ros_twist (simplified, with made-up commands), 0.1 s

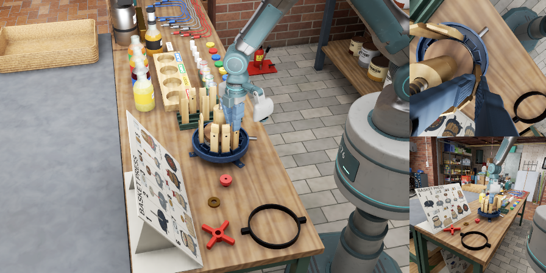R 505 -132 160, -2 3 -100, -59 80 3, 6. Camera 700 940 1034, -7 -76 -65, -100 9 -1

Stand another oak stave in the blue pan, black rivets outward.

twist: {linear: {x: -0.003, y: -0.006, z: 0.000}, angular: {x: 0.00, y: 0.00, z: 0.00}}
gripper: {position: 0.017}
